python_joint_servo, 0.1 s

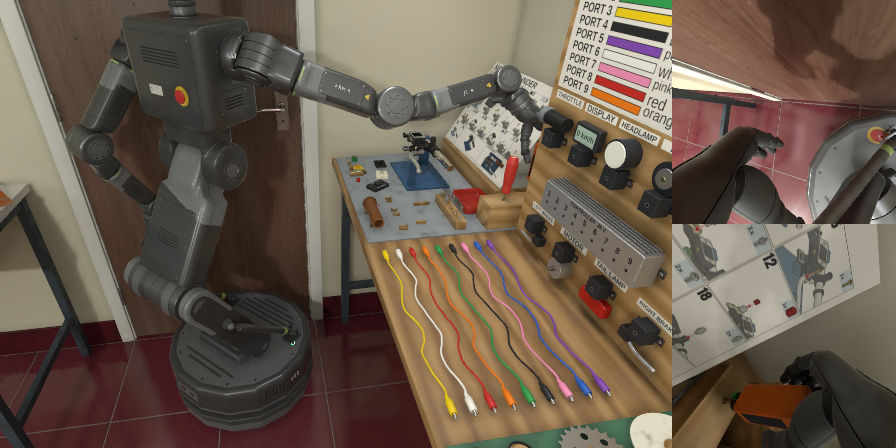R joints 52 49 3 39 -6 -67 2, 434 -797 1014, -36 -34 -87, 69 -72 0, 61, tips 15 9 125, 21 85 126, 4 85 125, -12 86 122, -28 88 109. L joints -44 6 1 76 4 -39 89, -70 257 531, -11 -55 -83, 5 -84 54, 96, tips 15 12 123, 21 -106 124, 4 -106 125, -13 -107 122, -28 -104 102. Torso joints 384. Base. Camera -747 -974 1484, 69 49 -54, 58 -82 0
right.servo_j([0.914, 0.849, 0.048, 0.680, -0.109, -1.168, 0.029])
right.gripper.move(0.061)
right.move_thumb(0.015, 0.009, 0.125)
right.move_index(0.021, 0.085, 0.126)
right.move_middle(0.004, 0.085, 0.125)
right.move_ring(-0.012, 0.086, 0.122)
right.move_little(-0.028, 0.088, 0.109)
left.servo_j([-0.770, 0.113, 0.024, 1.330, 0.062, -0.681, 1.556])
left.gripper.move(0.096)
left.move_thumb(0.015, 0.012, 0.123)
left.move_index(0.021, -0.106, 0.124)
left.move_middle(0.004, -0.106, 0.125)
left.move_ring(-0.013, -0.107, 0.122)
left.move_little(-0.028, -0.104, 0.102)
torso.move(0.384)
base.move(0.000, 0.000, 0.000)

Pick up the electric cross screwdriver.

right.servo_j([0.915, 0.850, 0.048, 0.679, -0.109, -1.168, 0.029])
right.gripper.move(0.055)
right.move_thumb(0.015, 0.014, 0.125)
right.move_index(0.021, 0.080, 0.126)
right.move_middle(0.004, 0.080, 0.125)
right.move_ring(-0.012, 0.081, 0.122)
right.move_little(-0.028, 0.082, 0.109)
